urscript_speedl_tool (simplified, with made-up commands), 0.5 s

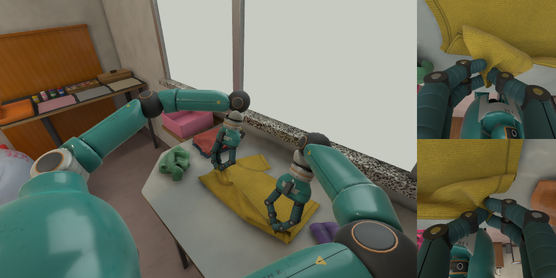R 145 531 349, -41 86 -31, 63 2 -77, 0, tips 0 -6 142, 12 7 145, -12 6 144. L 3 496 558, -30 92 -24, 64 1 -77, 0, tips 0 8 143, 12 -8 145, -12 -7 145. Base. Camera 598, -4 56 83, 100 8 0

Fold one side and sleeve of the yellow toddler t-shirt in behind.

right: speedl(in_tool([-0.050, 0.001, 0.015, -0.01, 0.32, 0.01]), a=5)
right: rq_move(255)
right: set_thumb([0.000, 0.000, 0.000])
right: set_index([0.000, 0.000, 0.000])
right: set_middle([0.000, 0.000, 0.000])
left: speedl(in_tool([-0.126, 0.002, 0.022, -0.01, 0.25, -0.01]), a=5)
left: rq_move(255)
left: set_thumb([0.000, 0.000, 0.000])
left: set_index([0.000, 0.000, 0.000])
left: set_middle([0.000, 0.000, 0.000])
set_base([0.000, 0.000, 0.000])
